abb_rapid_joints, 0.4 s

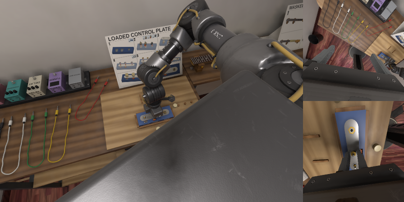R joints 77 31 -124 117 -57 -28 -88, 357 -231 55, 0 0 -100, -98 19 0, 22. L joints 133 20 -130 82 -74 43 143, 577 261 499, 0 0 -100, 0 -100 0, 110. Torso joints 919. Head -36 60. Camera 104 -39 748, 40 -29 -87, -58 -81 0
T_ROB_R: MoveAbsJ [76.8,30.8,-124.5,117.0,-56.7,-28.0,-87.7], vmax, fine, tool0;
T_ROB_R: g_MoveTo 21.6;
T_ROB_L: MoveAbsJ [133.4,20.1,-130.4,81.8,-74.5,42.8,142.9], vmax, fine, tool0;
T_ROB_L: g_MoveTo 110.0;
Set_torso [918.8];
Set_head [-35.6,60.2];

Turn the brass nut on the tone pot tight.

T_ROB_R: MoveAbsJ [77.5,30.7,-125.2,117.0,-55.9,-27.3,-135.6], vmax, fine, tool0;
T_ROB_L: MoveAbsJ [133.5,20.1,-130.5,81.7,-74.5,43.0,142.8], vmax, fine, tool0;
